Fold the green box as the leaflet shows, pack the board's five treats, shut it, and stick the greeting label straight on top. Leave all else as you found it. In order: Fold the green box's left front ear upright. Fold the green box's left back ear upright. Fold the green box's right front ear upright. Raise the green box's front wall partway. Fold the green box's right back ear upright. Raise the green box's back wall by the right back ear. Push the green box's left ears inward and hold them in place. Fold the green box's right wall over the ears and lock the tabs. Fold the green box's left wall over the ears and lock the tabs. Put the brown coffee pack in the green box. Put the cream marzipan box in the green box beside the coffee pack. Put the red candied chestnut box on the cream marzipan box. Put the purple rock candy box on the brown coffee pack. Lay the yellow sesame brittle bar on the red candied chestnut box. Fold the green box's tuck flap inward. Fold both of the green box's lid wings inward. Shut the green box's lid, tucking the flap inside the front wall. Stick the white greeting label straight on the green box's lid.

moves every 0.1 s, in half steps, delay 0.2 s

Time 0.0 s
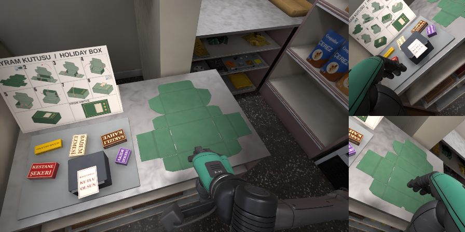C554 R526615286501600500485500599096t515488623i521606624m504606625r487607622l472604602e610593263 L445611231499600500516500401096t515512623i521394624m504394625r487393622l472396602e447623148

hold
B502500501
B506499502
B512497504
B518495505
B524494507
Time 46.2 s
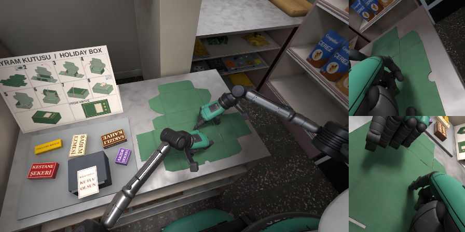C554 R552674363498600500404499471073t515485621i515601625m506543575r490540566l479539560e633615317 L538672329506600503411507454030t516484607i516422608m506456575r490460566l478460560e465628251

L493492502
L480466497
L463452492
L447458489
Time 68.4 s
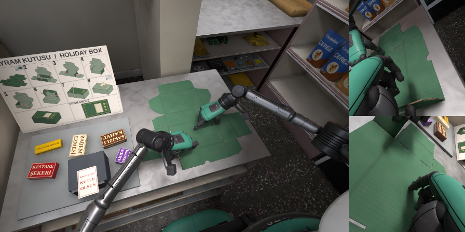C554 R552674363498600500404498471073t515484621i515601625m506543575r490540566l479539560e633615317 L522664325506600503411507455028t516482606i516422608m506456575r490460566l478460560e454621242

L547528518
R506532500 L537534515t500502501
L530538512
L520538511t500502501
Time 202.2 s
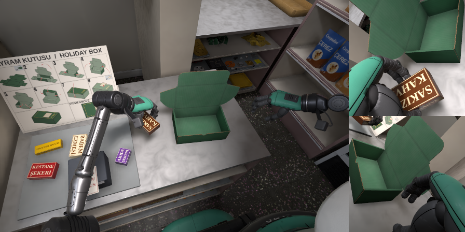C554 R597636355476596515418472550046t515517624i524577626m506577625r490540566l479539560e684567281 L489646350500600499423499436050t515486624i524421625m506421625r490458556l478458551e460617259

L594506523502536501500
L592506522502530501500
L591506524500528500500
L591506524500528500500
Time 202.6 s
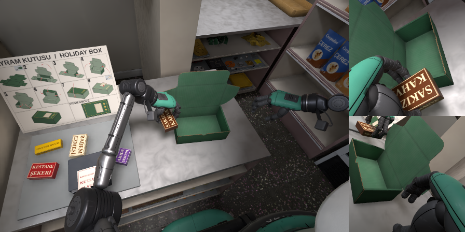C554 R597636355476596515418472550046t515517624i524577626m506577625r490540566l479539560e684567281 L509648355500600500407500462050t515486624i524421625m506421625r490458556l478458551e470617271

L593506525500530500500
L574504518502524501500
L537500508
hold
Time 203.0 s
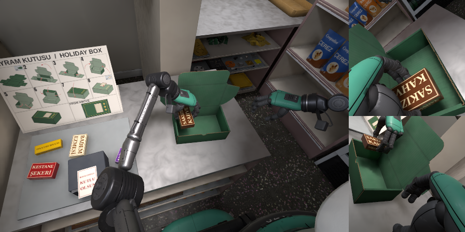C554 R597636355476596515418472550046t515517624i524577626m506577625r490540566l479539560e684567281 L527649360500600499402500482050t515486624i524421625m506421625r490458556l478458551e482613282

L498498499
L498498499501500498500
hold
hold
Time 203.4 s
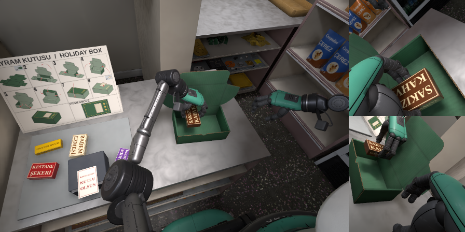C554 R597636355476596515418472550046t515517624i524577626m506577625r490540566l479539560e684567281 L530649361499600500401499485050t515486624i524421625m506421625r490458556l478458551e483613282

L502530501
L500562500
L500582500
L499576502
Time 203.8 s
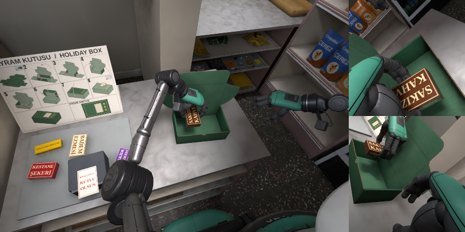C554 R597636355476596515418472550046t515517624i524577626m506577625r490540566l479539560e684567281 L530651361500600500401500485050t515486624i524421625m506421625r490458556l478458551e483614282

L500562500
L501544498
L500528500
L498520499
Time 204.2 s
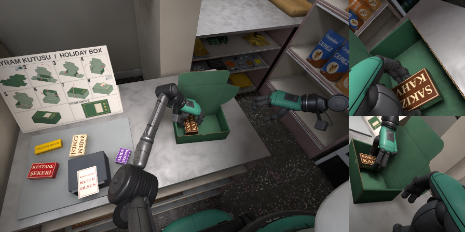C554 R597636355476596515418472550046t515517624i524577626m506577625r490540566l479539560e684567281 L530668361500600500401500485050t515486624i524421625m506421625r490458556l478458551e487618280

hold
L500504500
hold
hold
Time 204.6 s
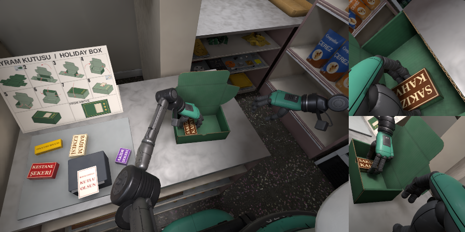C554 R597636355476596515418472550046t515517624i524577626m506577625r490540566l479539560e684567281 L530671361500600500401500485050t515486624i524421625m506421625r490458556l478458551e487619280

Lt501489499i499507499m500505499
Lt500496500i500502500m500502500
Lt500501500i500499500m500499500
Lt500501500i500498500
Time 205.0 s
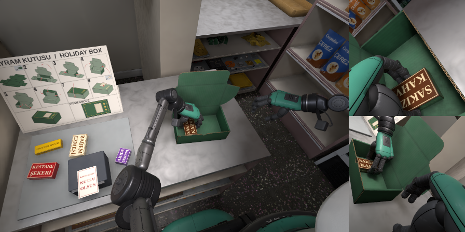C554 R597636355476596515418472550046t515517624i524577626m506577625r490540566l479539560e684567281 L530671361500600500401500485051t515486624i524421625m506420625r490458556l478458551e487619280

Lt500501500i500498500m500498500
Lt500502500i500498500m500497500
Lt500505500i500495500m500494500r500501502l500501501
Lt500509500i500491500m500491500r500503503
Li500492500r500501506l500501504
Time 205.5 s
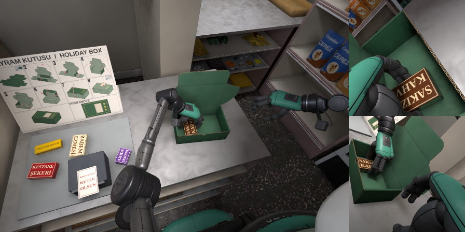C554 R597636355476596515418472550046t515517624i524577626m506577625r490540566l479539560e684567281 L530671361500600500401500485056t515489625i524418625m506417625r490458556l478458551e487619280

Lr500501504l500501503
Ll501501506
Lr500499504l500500503
Ll500500503
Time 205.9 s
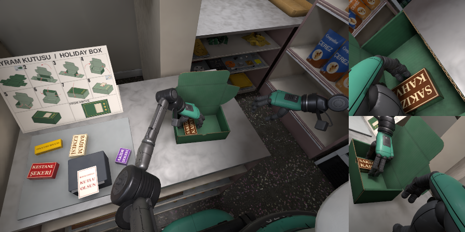C554 R597636355476596515418472550046t515517624i524577626m506577625r490540566l479539560e684567281 L530671361500600500401500485072t515497625i524410625m506410625r490460561l478460554e487619280

Lr500499503l500500502
L500496500r500500502l501501502
L501482498l501500501
L500460500r500501501l501500501
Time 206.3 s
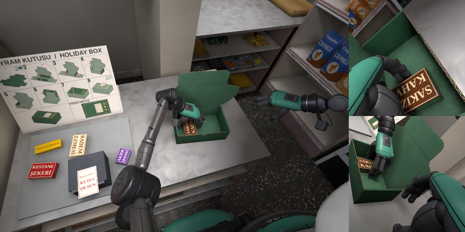C554 R597636355476596515418472550046t515517624i524577626m506577625r490540566l479539560e684567281 L530671361500600500401500485073t515498625i524410625m506409625r490459565l478460558e487619280

L498426499
L494402498500496500500e471476505
L473404491500480500500
L448426485498460499500
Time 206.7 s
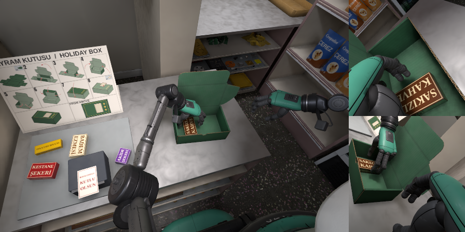C554 R597636355476596515418472550046t515517624i524577626m506577625r490540566l479539560e684567281 L530664361500600500401500485073t515498625i524410625m506409625r490460566l479461560e485617281

L427456478498442499500
L415478476498434499500
L411490475498432499500
L411490477499430497500
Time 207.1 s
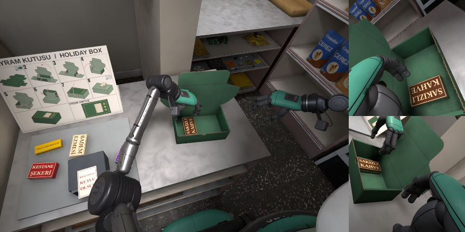C554 R597636355476596515418472550046t515517624i524577626m506577625r490540566l479539560e684567281 L521648359499600500408500461073t515498625i524410625m506409625r490460566l479461560e474617275

L413492477500430500500
L413492477500430500500
L413494477498430499500
L413494477498430499500
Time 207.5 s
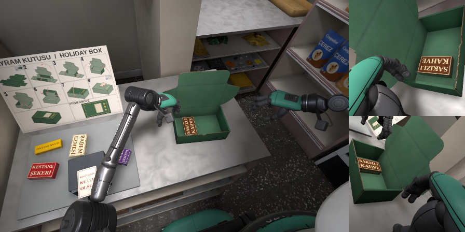C554 R597636355476596515418472550046t515517624i524577626m506577625r490540566l479539560e684567281 L503646354500600500437500422073t515498625i524410625m506409625r490460566l479461560e462620260

L413496477498430499500
L413498477500430500500
L412500479499430502500
L414502480497430501500
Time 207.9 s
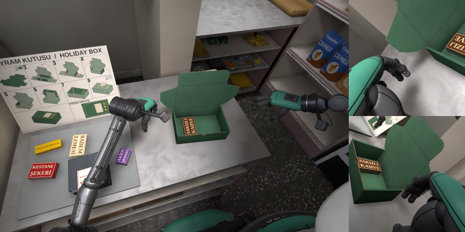C554 R597636355476596515418472550046t515517624i524577626m506577625r490540566l479539560e684567281 L485644349500600500482500402073t515498625i524410625m506409625r490460566l479461560e456621248

L413502482498430499500
L411502481498430499500
L412502479497430501500
L414504480497430501500
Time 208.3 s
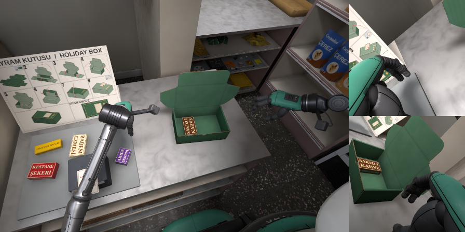C554 R597636355476596515418472550046t515517624i524577626m506577625r490540566l479539560e684567281 L467644344501600500531500405073t515498625i524410625m506409625r490460566l479461560e454621242

L414502480497430501500
L413502482497430501500
L411502481500430500500
L411506481500430500500
